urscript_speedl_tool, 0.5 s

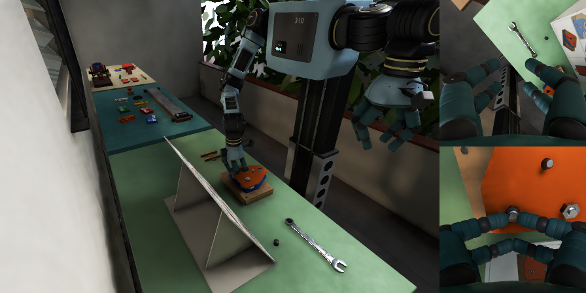R 46 561 750, 3 100 -2, 44 -3 -90, 8, tips 19 -12 109, 19 13 109, -19 5 107, -19 -5 107. L 322 238 423, 0 100 0, -99 0 15, 30, tips 19 23 131, 19 -23 131, -19 -23 131, -19 23 131. Base. Camera 620, -1 50 86, 100 2 0

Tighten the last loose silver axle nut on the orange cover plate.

speedl(in_tool([0.000, 0.000, 0.000, 0.00, 0.00, 0.00]), a=5) # right
rq_move(205) # right
set_thumb([0.000, -0.029, 0.012]) # right
set_index([0.000, 0.037, 0.019]) # right
set_middle([0.000, 0.041, 0.016]) # right
set_ring([0.000, -0.041, 0.016]) # right
speedl(in_tool([0.000, 0.000, 0.000, 0.00, 0.00, 0.00]), a=5) # left
rq_move(187) # left
set_thumb([0.000, 0.000, 0.000]) # left
set_index([0.000, 0.000, 0.000]) # left
set_middle([0.000, 0.000, 0.000]) # left
set_ring([0.000, 0.000, 0.000]) # left
set_base([0.000, 0.000, 0.000])
